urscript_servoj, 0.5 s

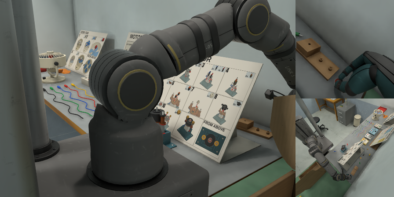R joints 10 60 2 70 58 35 -64, 635 32 44, -10 32 -94, 96 29 0, 0, tips 13 29 104, 14 47 105, 5 37 56. Torso joints 572. Base. Camera -175 -393 411, 55 77 -30, 81 -58 -1
servoj([0.1687, 1.0520, 0.0394, 1.2289, 1.0049, 0.6022, -1.1219])
rq_move(255)
set_thumb([0.013, 0.029, 0.104])
set_index([0.014, 0.047, 0.105])
set_middle([0.005, 0.037, 0.056])
set_torso([0.572])
set_base([0.000, 0.000, 0.0000])

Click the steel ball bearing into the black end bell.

servoj([0.2394, 0.9952, 0.0875, 1.3772, 0.9646, 0.5859, -1.3934])
set_thumb([0.013, 0.030, 0.104])
set_index([0.014, 0.046, 0.104])
set_middle([0.005, 0.037, 0.055])
